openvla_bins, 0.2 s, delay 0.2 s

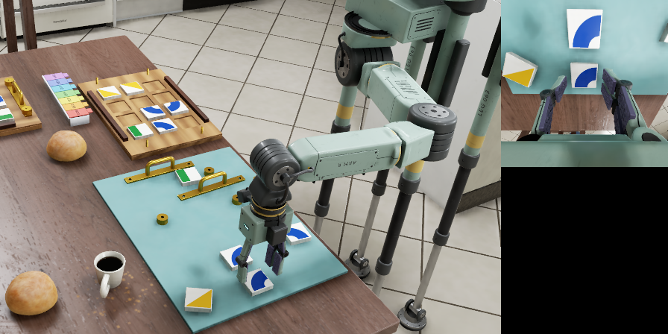R 15 193 1329, -11 80 59, 84 -24 48, 60. Base. Camera 986, 11 -80 -59

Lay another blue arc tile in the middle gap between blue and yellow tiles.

128 129 129 128 128 128 128 128 128 128
